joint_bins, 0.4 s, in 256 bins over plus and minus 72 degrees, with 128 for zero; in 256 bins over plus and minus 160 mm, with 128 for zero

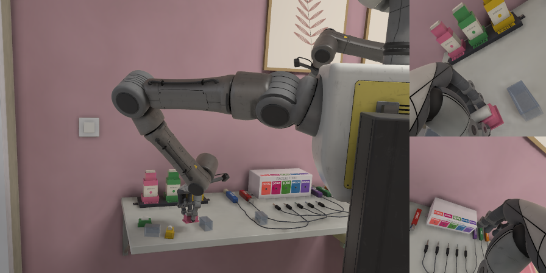R joints 100 29 -63 86 -114 94 -105, 611 93 456, 0 0 -100, 100 0 0, 104, tips 9 -10 133, 25 112 135, 7 113 135, -11 113 131. L joints 39 89 -98 123 4 -59 131, 442 493 64, 0 0 -100, -78 -63 0, 18, tips 15 -32 134, 25 -65 136, 6 -66 135, -11 -44 64. Torso joints 900. Camera -765 304 563, 98 12 -17, 13 -99 5

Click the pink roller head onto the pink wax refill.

128 128 128 128 128 128 128 255 128 128 128 128 128 128 128 128 128 128 128 128 139 134 132 114 148 149 103 6 128 128 128 128 128 128 128 128 128 128 127 126 128
